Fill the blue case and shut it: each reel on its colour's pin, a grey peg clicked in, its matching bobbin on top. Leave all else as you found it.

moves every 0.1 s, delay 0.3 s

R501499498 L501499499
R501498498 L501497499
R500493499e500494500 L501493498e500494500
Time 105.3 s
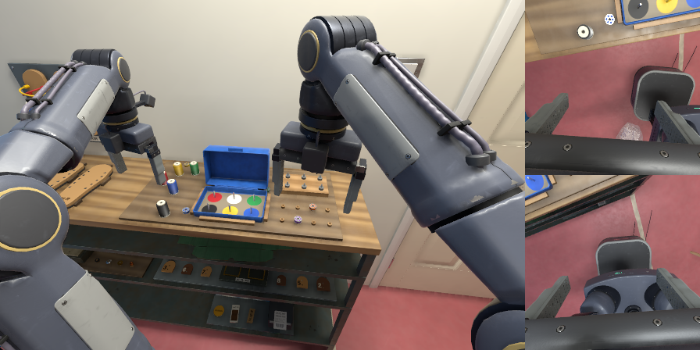C536 R521571326500600500593500462110e550544261 L428583361500600500593500462110e436544286 E522535

R500488499e500487500 L500487498e500487499
R501482498e500481500 L500481499e500481500
R501477498e499480501 L501477499e500480501
R500473499e498481503 L501473499e500479502
R500474499e498480503 L500473498e500479502
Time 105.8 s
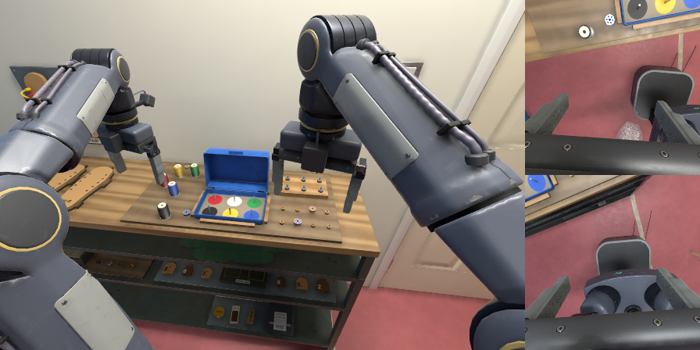C536 R521571326500600500593500462110e550545261 L428583361500600500593500462110e436545286 E522535

R501478499e500480501 L500478498e500480501
R501479498e500480500 L501480499e500480500
R501478498e500479500 L501478499e500479500
R501479498e500479500 L501478498e500479500
R500479499e500480500 L500479498e501480500
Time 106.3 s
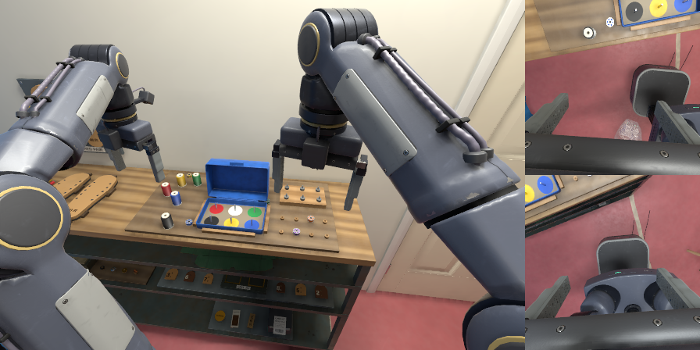C536 R521569326500600500593500462110e549546261 L428582361500600500593500462110e436546286 E522535

R500479499e500479500 L500479499e501479500
R501478498e500479500 L501477499e500479501
R501479498e500479500 L501478498e500479500
R501480498e500480500 L501480498e500480500
R500479499e500480501 L501478499e500480500
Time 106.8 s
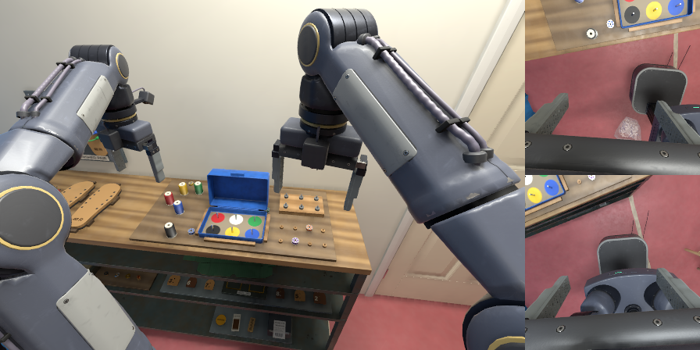C536 R521569326500600500593500462110e549546261 L428582361500600500593500462110e436546286 E522535

R500479499e500480501 L501479499e500480500
R501480498e500479499 L501480498e500479500
R501483498e502478497 L500483498e500479498
R501489498e502483497 L500489498e500484499
L501495498
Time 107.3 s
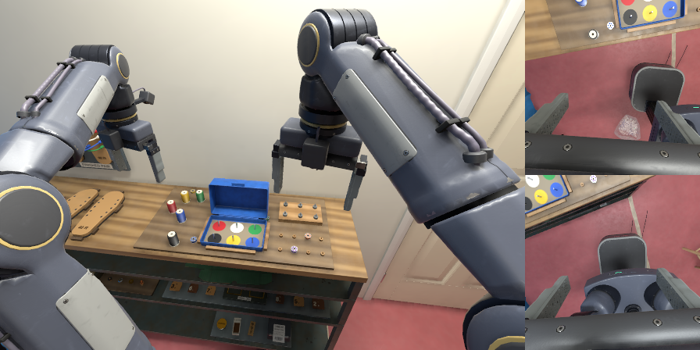C536 R521569326500600500593500462110e549545261 L429582361500600500593500462110e436544286 E522535

L501498499
hold
hold
hold
B502502502
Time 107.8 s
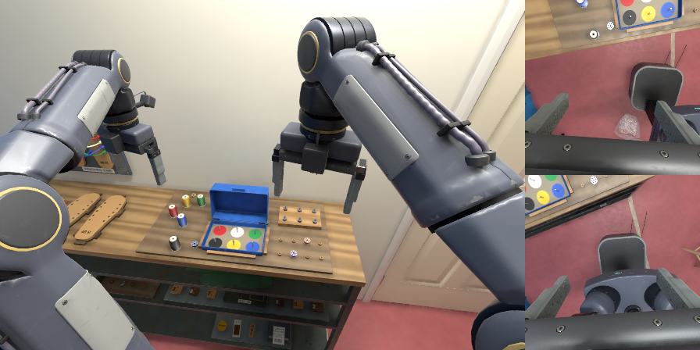C536 R521571326500600500593500462110e550544260 L428583361500600500593500462110e436544286 E522535

B507509506
B514519512
B522528519
B528536524
B532542528
B536548532
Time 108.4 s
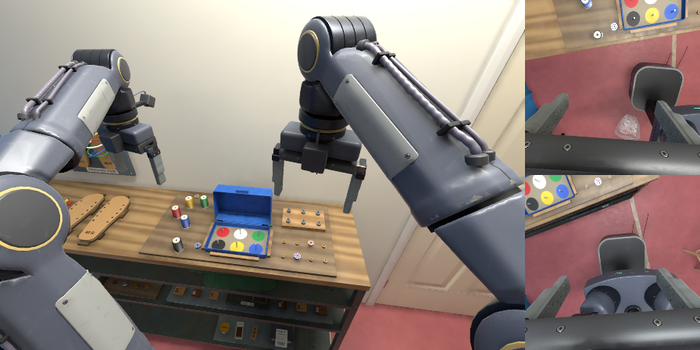C536 R521571326500600500593500462110e547544264 L428583362500600500593500462110e434544289 E522535

B538550534
B539551535
B537549533
B535546531
B530539527
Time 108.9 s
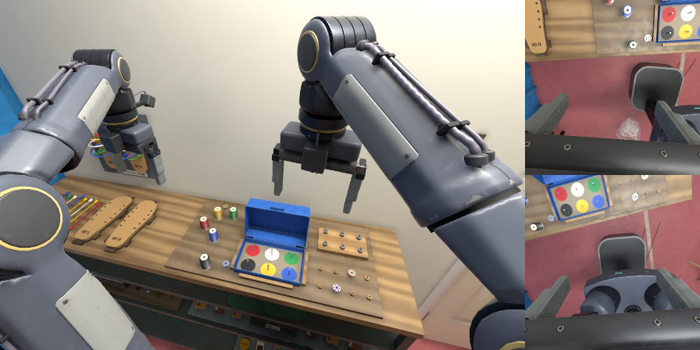C536 R521571326500600500593500462110e547544264 L428583362500600500593500462110e434544288 E522535

B525533523
B519525517
B512516511
B505506504
hold
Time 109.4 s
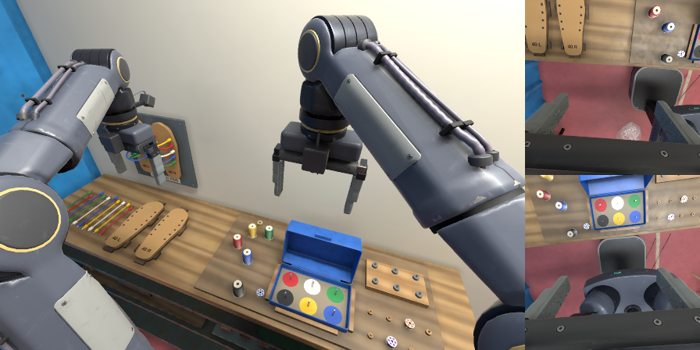C536 R522571325500600500593500462110e549544261 L429583361500600500593500462110e436544286 E522535

hold
hold
hold
hold
hold
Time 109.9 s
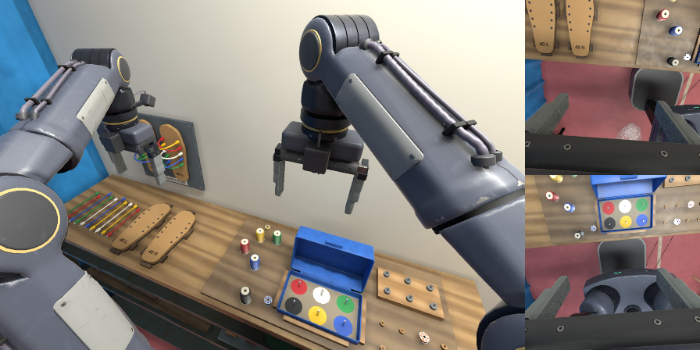C536 R522570326500600500593500462110e549544261 L429583361500600500593500462110e436544286 E522535

hold
E491506
R500500499 E467523
E437544
E414560
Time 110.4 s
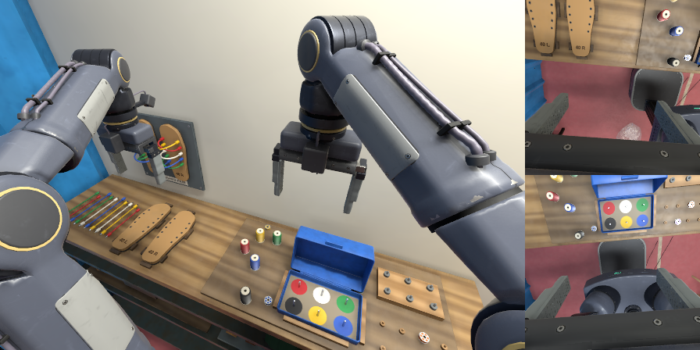C536 R521571326500600500593500463110e549544261 L428583361500600500593500462110e436544286 E522535

E412562
E431548
hold
hold
L501499499
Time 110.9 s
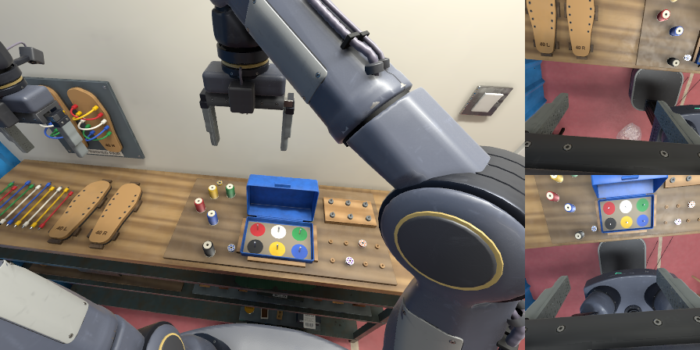C550 R485565329500600500600500497110e535539278 L386578330500600500600500497110e420539262 E502550

hold
hold
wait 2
R511507501500500500460 L511508500500500500460
R522515503500500500460 L521517501500500500460
R533523505500500500460 L532525502500500500460
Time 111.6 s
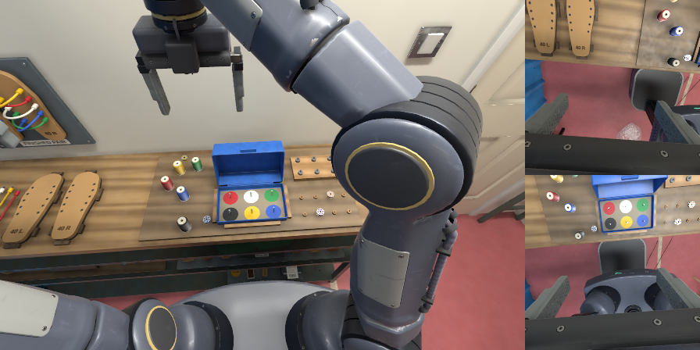C554 R475564328500600500600500507110e530538282 L377576319500600500600500507110e417538255 E496553

R539528507500500500460 L539531503500500500460
R541531508500500500460 L541534503500500500460
R541532508500500500466 L541535503501500500473
R541532508 L541535503
R541530508 L540533503
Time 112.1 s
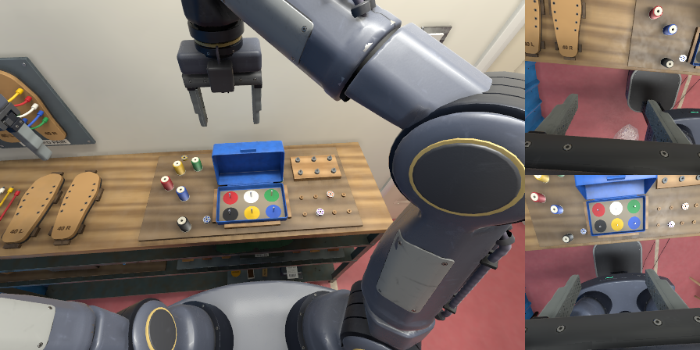C554 R488574331500600499600500507075e542534278 L389588320500600499600500507079e419536249 E496553

R542531508 L540535503
R541531508501500500500 L540534504
R540531507 L540534503
R540530507 L540534503
R540530508 L539535503
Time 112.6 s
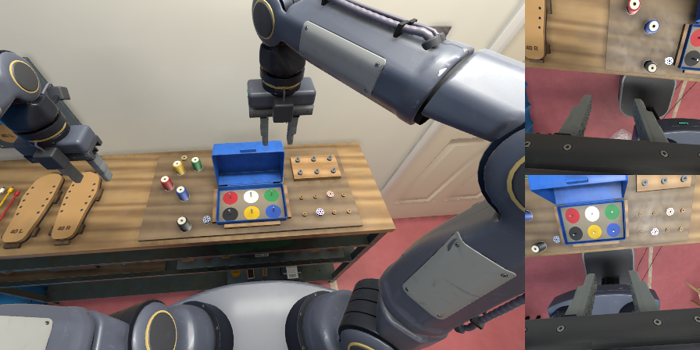C554 R510592336500600499600500507041e557533274 L411608323500600500600500507052e420536246 E496553

R541531508 L538537503
R541532508 L532541502
R540531508 L523545502
R539532507 L513549501
R536535507 L506550499
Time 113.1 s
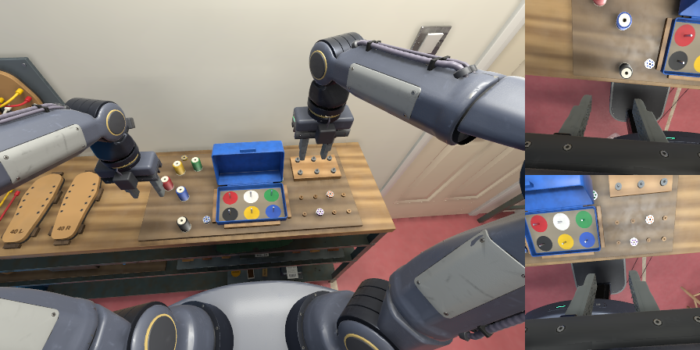C554 R532610341500600500600500507041e565534272 L432628325500600500600500507052e419537255 E496553

R529541505 L502543498
R520544503 L500531499
R511538501 L499516499
R504529500
R501516499
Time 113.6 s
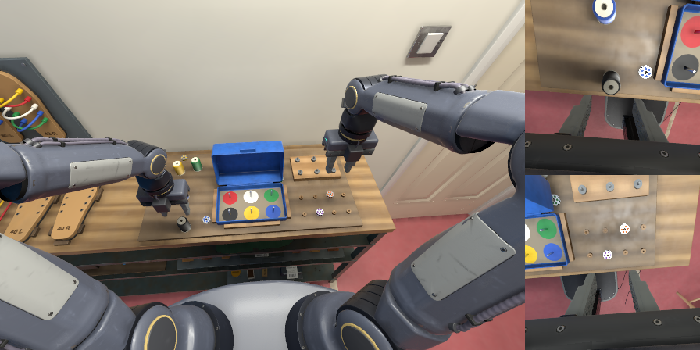C554 R552630345500600500600500507041e566536277 L439654326500600500600500507052e418541273 E496553

L500499499
hold
hold
hold
hold
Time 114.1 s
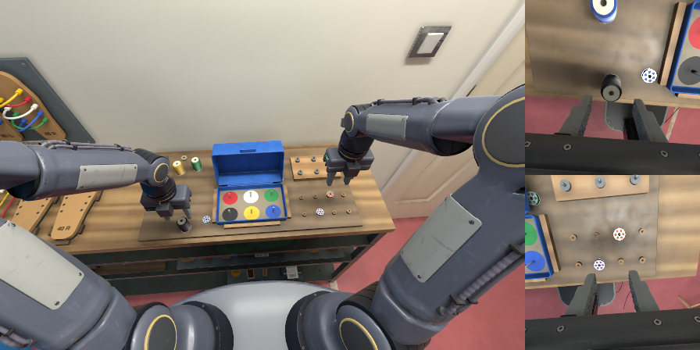C554 R555643346500600500600500507041e565537284 L439658326500600500600500507052e418542276 E496553

R500498498 L500499499
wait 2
L500499499
hold
L500500499
L500506499
L500513499
L500519499
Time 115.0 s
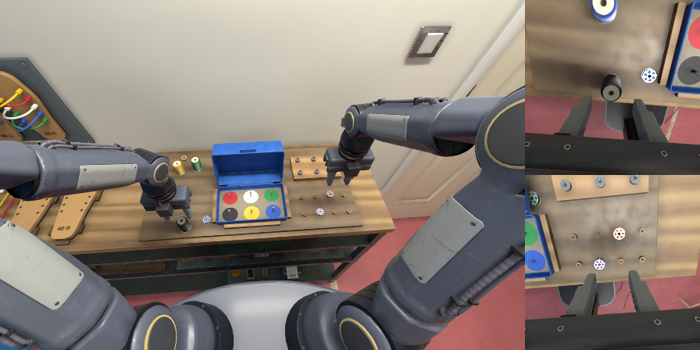C554 R555643346500600500600500507041e565537283 L439658326500600500600500507052e418542276 E496553

L500523499
L500521499
L500515499
L500508499
L500502499
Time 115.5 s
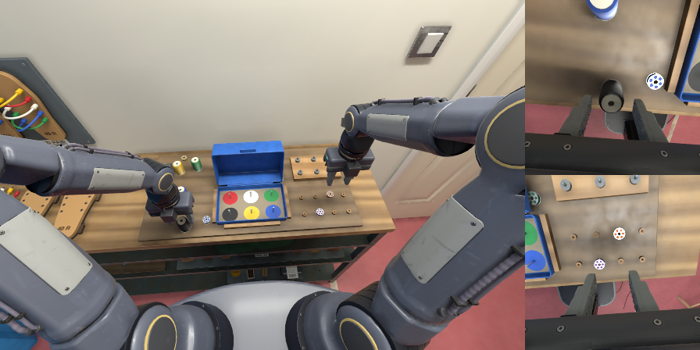C554 R555643346500600500600500507041e565537283 L439667326500600500600500507052e418545283 E496553

hold
L500499499500500500460
L500499499500500500460
L500499499500500500460
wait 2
L500500499500500500461
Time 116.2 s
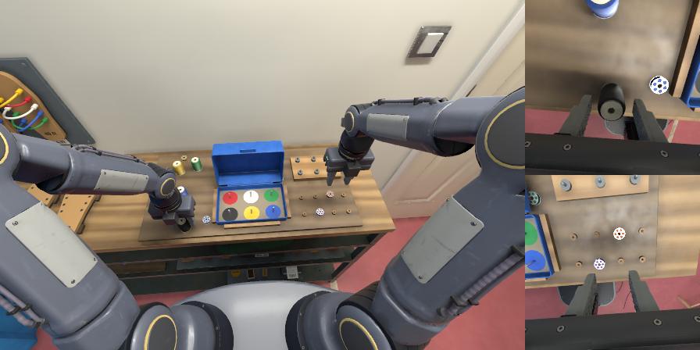C554 R555643346500600500600500507041e565537283 L439670325500600500600500507052e418546287 E496553

hold
hold
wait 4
L504491500
L509481502
L522477507
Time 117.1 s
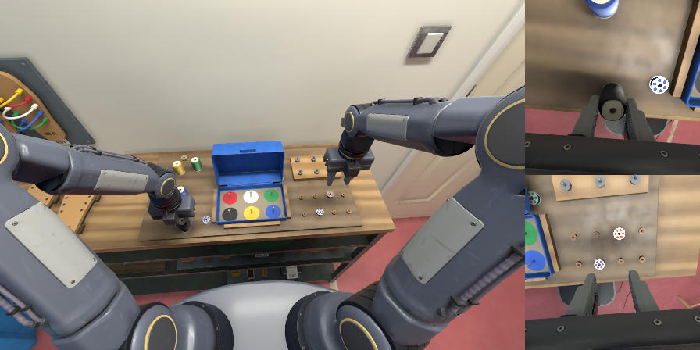C554 R555643346500600500600500507041e565537283 L439670325500600500600500507033e418546287 E496553

L535478511
L542480513
L544481513e514500511
L543482512e514502512
L540484511
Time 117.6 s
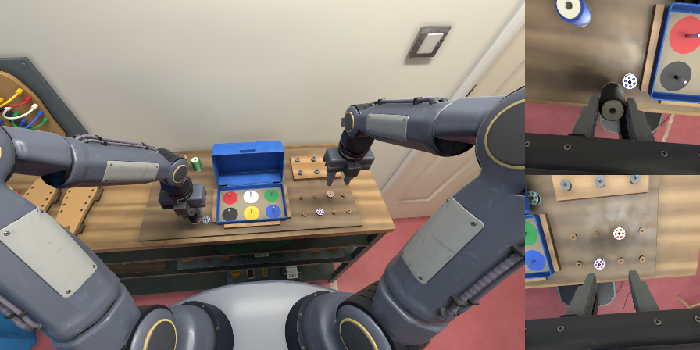C554 R555643346500600500600500507041e565537283 L453659330500600500600500507033e423544285 E496553

L534489510
L524494507
L513497503
L504499500
hold
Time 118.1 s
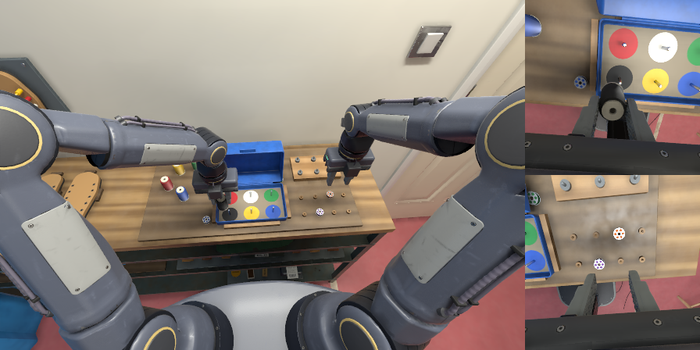C554 R555643346500600500600500507041e565537283 L471653336500600500600500507033e430544290 E496553

hold
hold
L499512499
L499524500
L500527500
L500524499
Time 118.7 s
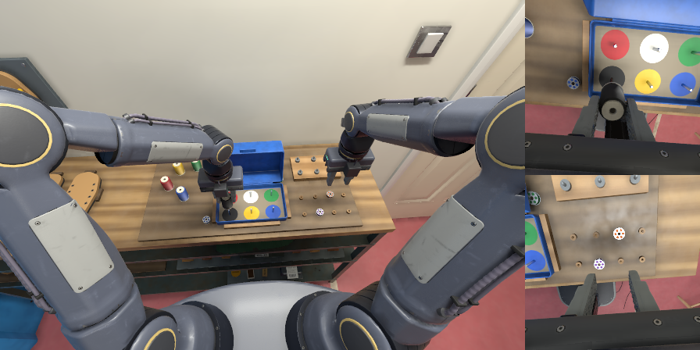C554 R555643346500600500600500507041e565537283 L473653337500600500600500507033e432545291 E496553

L500523498
L500521498
L500513499
hold
hold
